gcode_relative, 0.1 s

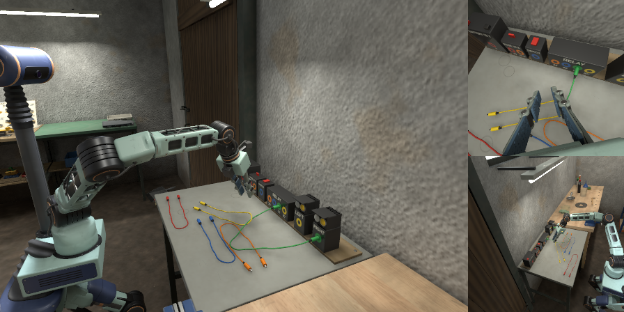R 621 -81 113, 38 27 -88, 58 -81 1, 28. Base. Camera 249 -970 559, 33 89 -30, 93 -36 -3

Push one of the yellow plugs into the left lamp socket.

G91 G1 X-13.5 Y9.6 Z-0.5 A-2.0 B2.0 C7.5 S27.8
